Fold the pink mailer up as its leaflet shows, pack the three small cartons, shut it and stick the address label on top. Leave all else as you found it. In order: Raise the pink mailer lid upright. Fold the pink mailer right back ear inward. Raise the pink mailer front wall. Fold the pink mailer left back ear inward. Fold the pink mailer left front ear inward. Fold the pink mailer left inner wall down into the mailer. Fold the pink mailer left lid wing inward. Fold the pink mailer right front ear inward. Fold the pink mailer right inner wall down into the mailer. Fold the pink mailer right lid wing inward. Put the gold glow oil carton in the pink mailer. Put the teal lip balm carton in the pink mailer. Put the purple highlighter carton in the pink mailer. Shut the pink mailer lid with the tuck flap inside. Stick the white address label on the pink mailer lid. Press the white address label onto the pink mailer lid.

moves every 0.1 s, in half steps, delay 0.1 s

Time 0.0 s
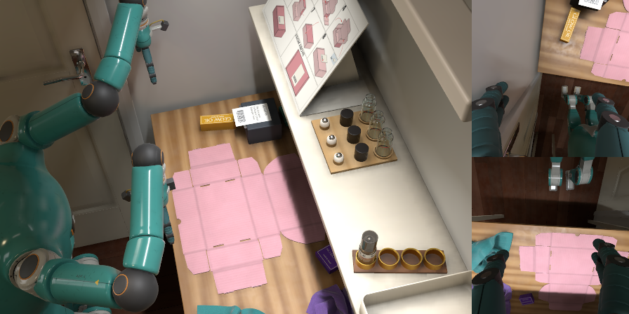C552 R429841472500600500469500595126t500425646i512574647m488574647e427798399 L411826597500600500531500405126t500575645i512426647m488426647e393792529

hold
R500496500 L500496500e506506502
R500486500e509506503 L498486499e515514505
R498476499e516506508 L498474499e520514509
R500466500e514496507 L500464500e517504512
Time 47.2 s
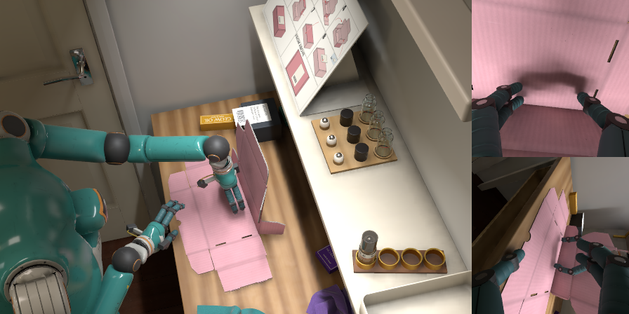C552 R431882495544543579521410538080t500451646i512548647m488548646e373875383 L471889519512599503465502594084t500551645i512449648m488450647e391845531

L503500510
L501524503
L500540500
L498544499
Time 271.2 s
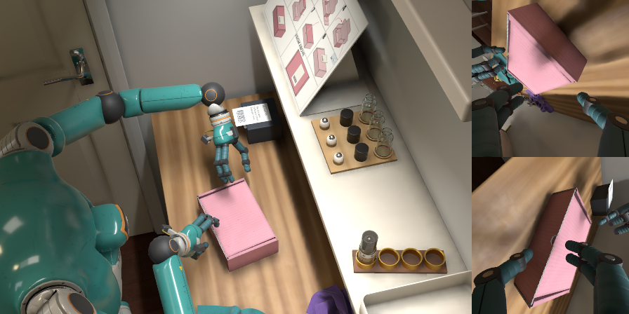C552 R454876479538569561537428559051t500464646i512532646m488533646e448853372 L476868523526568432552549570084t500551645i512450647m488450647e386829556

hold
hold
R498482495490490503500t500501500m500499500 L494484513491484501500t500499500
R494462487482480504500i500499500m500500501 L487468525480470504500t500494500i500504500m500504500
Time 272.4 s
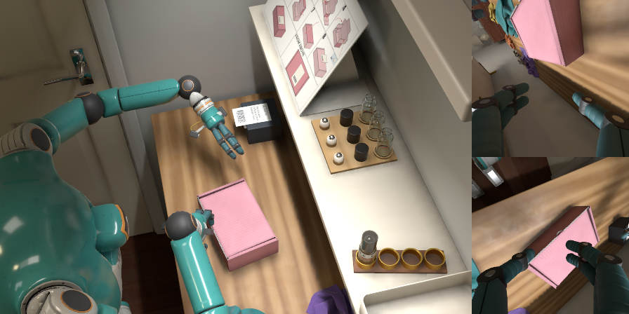C552 R454863471511589544512455589047t500467646i512532647m488532647e465834375 L477861539560547435510576564066t500542645i512460647m488459647e369833560

R527488484477474507500t500501500i500499500m500498500 L519502544475462504500t500495500i500505500m500505500
R529488483477474507500m500499500 L515504543475464504500t500495500i500505500m500505500
R536490483477476505500t500505499i500497500m500497500 L511504542477464505500t500495500i500505500m500505500
R540492482477476505500t500502500 L509506541477464505500t500495500i500505500m500505500e478506501
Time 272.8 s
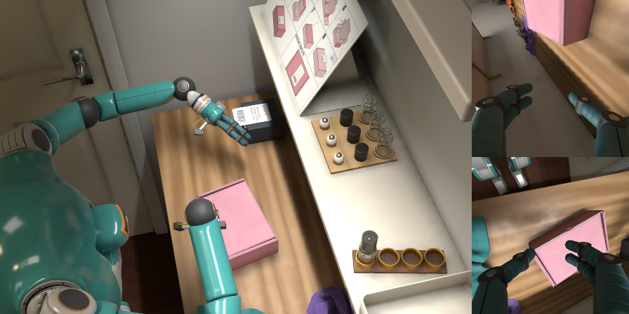C552 R460861467501596529496471596045t500468646i512531647m488531647e469825377 L481861549575538446492586549054t500537645i512465647m488465647e366836559

R542492483477474505500t500504499 L508508543478464503500t500495500i500505500m500505500
R544494483479474505500t500501500 L508510543478464503500t500495500i500505500m500506500
R548496485479476505500i500499500m500499500 L507512541477464505500t500495500i500505500m500505500
R555496483477476505500 L507512542477464505500i500503499m500503499
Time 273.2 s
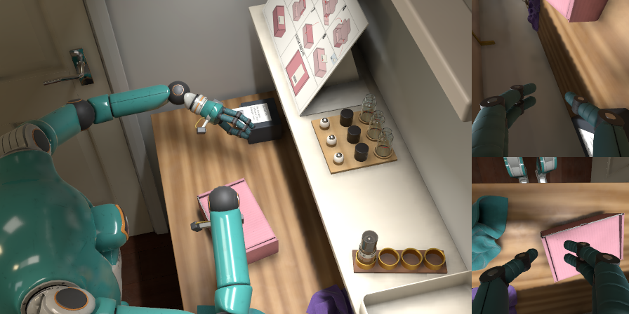C552 R469859463493599513478486597040t500472645i512529647m488529647e472817381 L483863558586533461478593530043t500531645i512471647m488471647e362838559

R559496482477474505500t500503499i500497499m500497499 L505514542477462505500t500489498i500509498m500509498
R556498484479476505500t500501500i500499500m500499500 L503512539478466503500t500499500i500502500m500502500
R535498491486486504500t500499500m500499500 L502508524487478502500t500491498i500508499m500508499
Lt500502501i500499501m500499501
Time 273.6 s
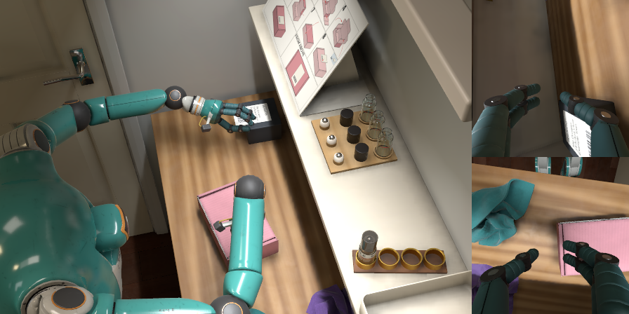C552 R480859459488599496462499593037t500473645i512527646m488527646e474811387 L484865568593531479470595507031t500524645i512476646m488476646e359839559

Rt500499500 L500500500t500494499i500504499m500504499
Lt500503502i500497501m500498501
Lt500503501
hold
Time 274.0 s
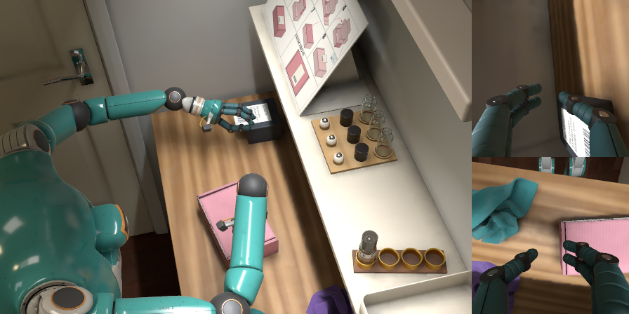C552 R481859459488599495462500592038t500472645i512527647m488527646e474810389 L484866568593531480470595506027t500522645i512478646m488478646e358839559

hold
Lm500499500
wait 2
L499500502 B501499505
B504494518
B508487536
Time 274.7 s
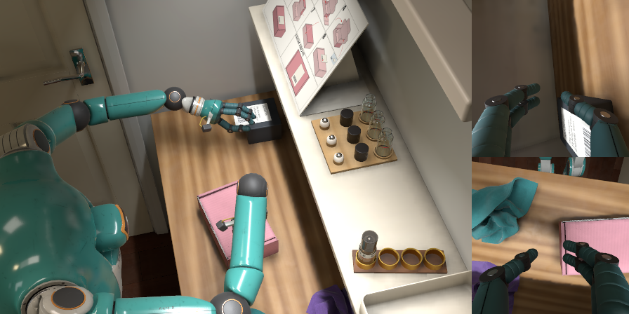C552 R481859459488599495461500592038t500472645i512527647m488527646e474810389 L484866568593531480470595506032t500525646i512476647m488476647e358839559

L503500497 B512482552
B513480560
B513480558
B511483549
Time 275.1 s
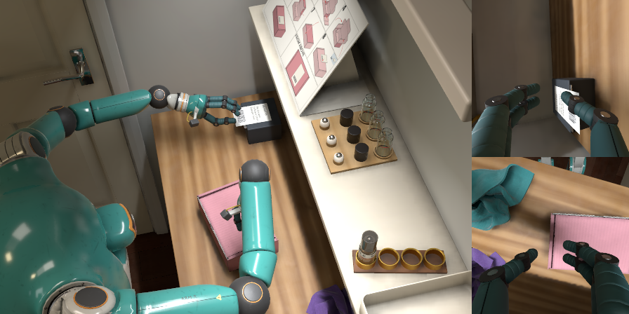C552 R483859470489599493449500586038t500472645i512527647m488527646e486810399 L471865578595531493469595502032t500525646i512476647m488476647e347839552

R500500500 B507489534
R500500500 B503495515
hold
hold
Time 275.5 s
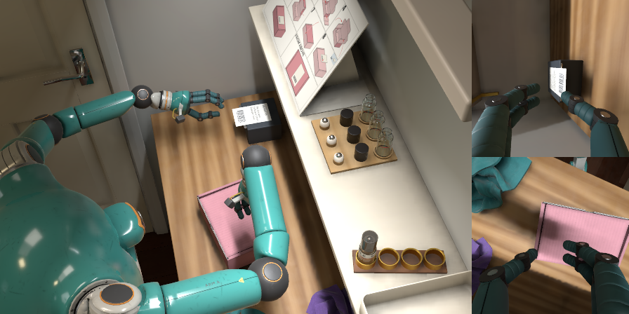C552 R484859478490599492440500580038t500472645i512527647m488527646e494810409 L460866585595531503469595499032t500525646i512476647m488476647e340839545

hold
hold
hold
hold
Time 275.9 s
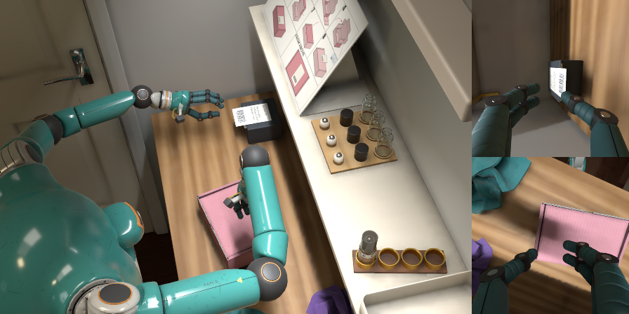C552 R484859478490599492440500580038t500472645i512527647m488527646e494810408 L460866585595531503469595499032t500525646i512476647m488476647e340839545

L513528500t500499500i500501500m500501500
L525554502
L532556500t500496499i500503499m500503499
L531536502t500497500i500503500m500504500
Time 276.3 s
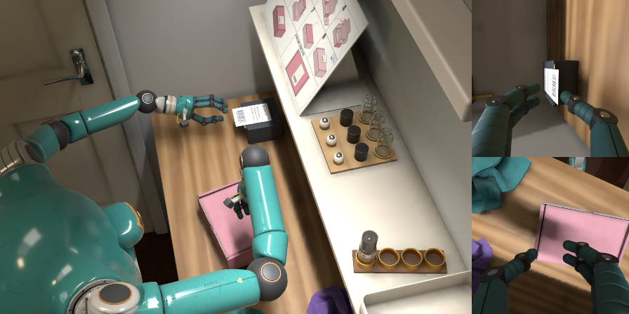C552 R484859478490599492440500580038t500472645i512527647m488527646e494810408 L464873585595531503469595499030t500524646i512477647m488477647e345843543

L530520504t500498499m500502499
L528512505t500495499i500504499m500504499
L528506505t500500501i500501500m500501500
L528504505t500497500i500502500m500502500
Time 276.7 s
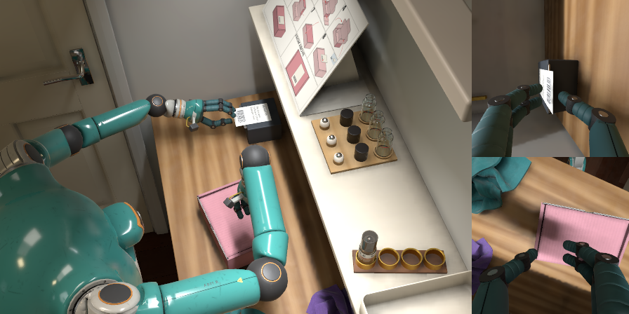C552 R484859478490599492440500580038t500472645i512527647m488527646e494810408 L470877586595531503469595499022t500520645i512481646m488481646e354845541

L518502504t500499501i500502501m500501501
Lt500497499i500502500m500501500
Lt500493498i500505499m500505499
Lt500499500i500501500m500501500
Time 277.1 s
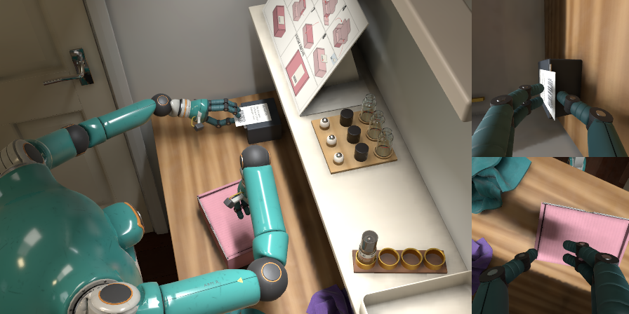C552 R484859478490599492440500580038t500472645i512527647m488527646e494810408 L473877586595531503469595499019t500518645i512482647m488482646e359845540

Lt500497499i500503499m500503499
Lt500498502i500504501m500503501
Lt500497501
Lt500497501i500504501m500503501
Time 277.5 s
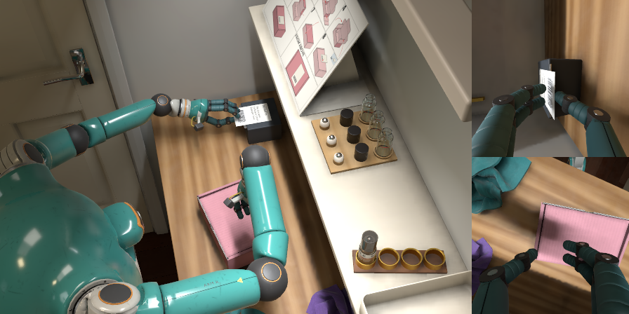C552 R484859478490599492440500580038t500472645i512527647m488527646e494810408 L473877586595531503469595499011t500514645i512486647m488485646e359845541

Lt500495500i500506500m500505500
Lt500495500i500506500m500505500
Lt500495500i500506500m500506500
Lt500495500i500505500m500505500
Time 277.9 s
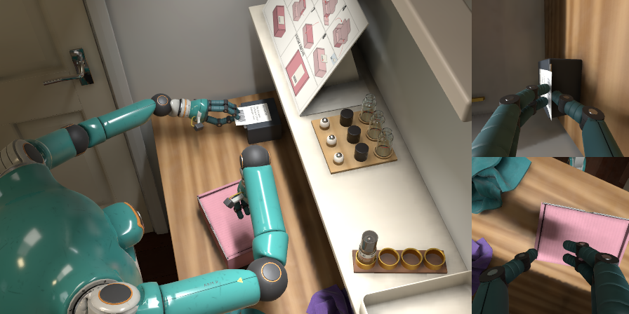C552 R484859478490599492440500580038t500472645i512527647m488527646e494810408 L473877586595531503469595499001t500509646i512492647m488490647e358845541

Lt500499500i500503499m500501500
Lt500495497i500505497m500503498
Lt500491495i500508496m500506497
Lt500489494i500509495m500507496
L500496500t500491495m500506497
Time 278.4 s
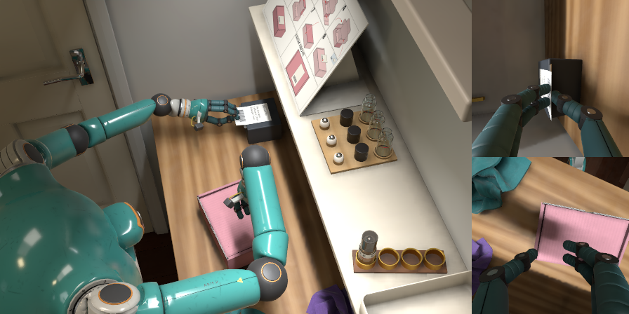C552 R484859478490599492440500580038t500472645i512527647m488527646e494810408 L473877586595531503469595499000t500507645i512493647m488493646e359845541

L502484501t500490495i500510495m500506497
L502468501i500510496
L500454500t500491496
L496448499e476468526
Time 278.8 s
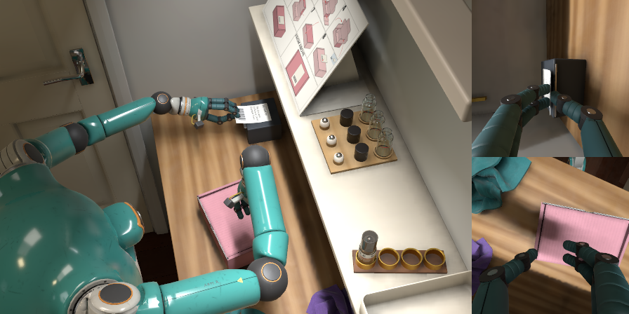C552 R484859478490599492440500580038t500472645i512527647m488527646e494810408 L474874587595531503469595499000t500507645i512493647m488494646e358844542

L494440498
L490434499
L487436495499498502500
L486440493497494503500
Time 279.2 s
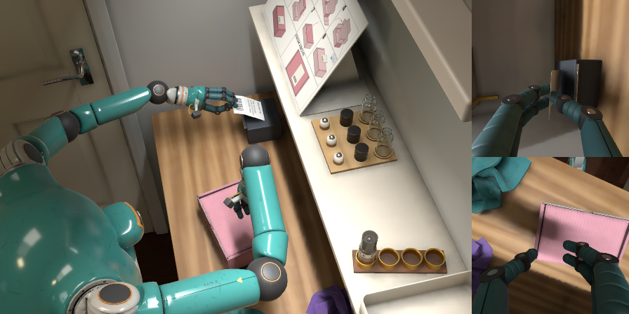C552 R484859478490599492440500580038t500472645i512527647m488527646e494810408 L472861586595531503469595499000t500507645i512494647m488493646e352836547

L487460483497492503500
L486486474497494503500
L487500464497494503500
L490502454497494503500
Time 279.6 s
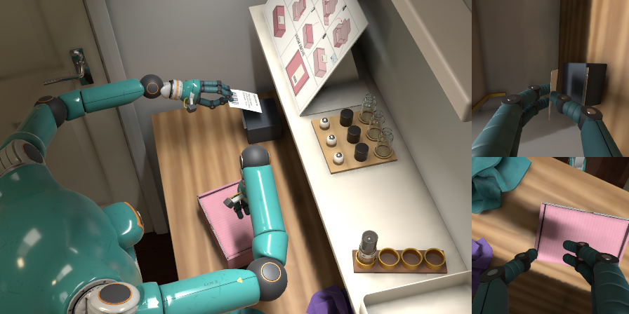C552 R484859478490599492440500580038t500472645i512527647m488527646e494810408 L469853583594534507467594496000t500507645i512494647m488493646e344827552

L493502440497496501500e477502499
L492502432497496503500
L491504423497492503500
L492498413499492504500
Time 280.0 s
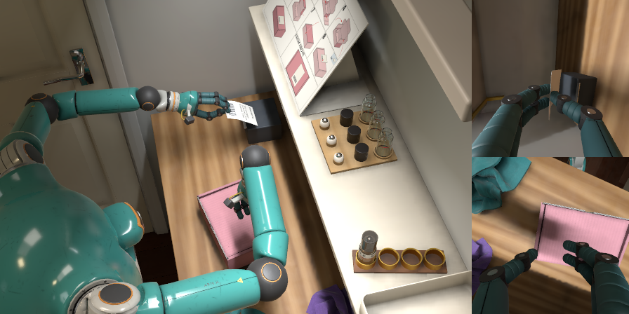C552 R484859478490599492440500580038t500472645i512527647m488527646e494810408 L467854571593536510464593493000t500507645i512494647m488493646e339827552

L493506398499492504500
L494506382499492504500
L494508369497492503500
L494506358497492503500
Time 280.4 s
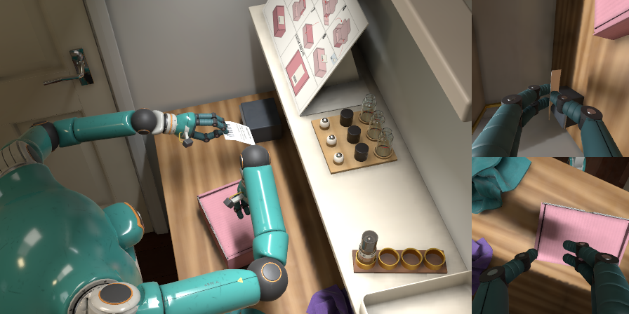C552 R484859478490599492440500580038t500472645i512527647m488527646e494810408 L465855549591539515462592489000t500507645i512494647m488493646e338845541

L496508346499492504500
L496510334499494504500
L496514321499494504500
L494516310499492504500e549564358
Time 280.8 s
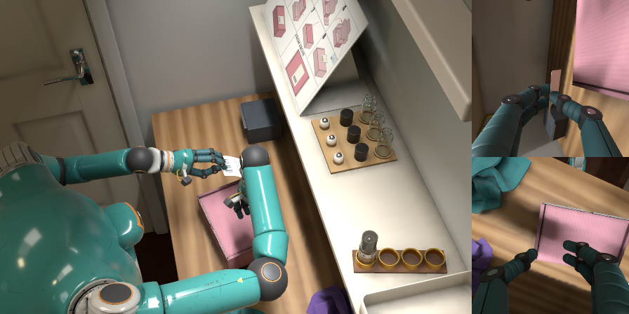C552 R484859478490599492440500580038t500472645i512527647m488527646e494810408 L464856517589541519461591485000t500507645i512494647m488493646e346863521

L496510340499494502500
L498502415
hold
hold
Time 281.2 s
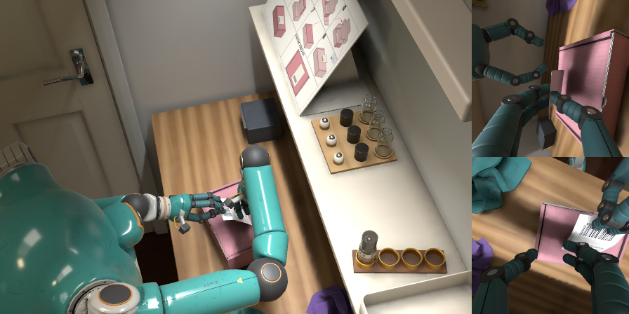C552 R484859478490599492440500580038t500472645i512527647m488527646e494810408 L463858486587543522460590483000t500507645i512494647m488493646e353873497

hold
hold
R512512525 L519520507
R522524552 L532540511
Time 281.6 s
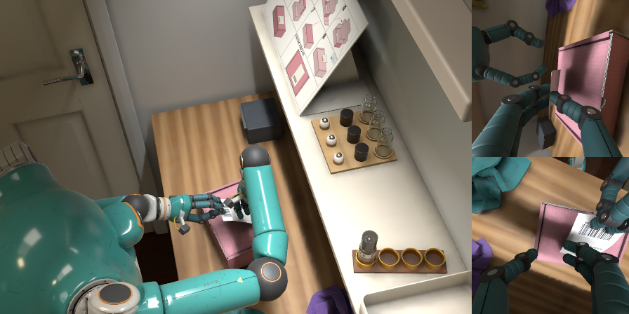C552 R484859478490599492440500580038t500472645i512527647m488527646e494810408 L463859486587543522460590483000t500507645i512494647m488493646e353873498

R515534560500498500500 L519546507
R503534552 L495542496
R492538542 L478540490
R488542534 L476534490
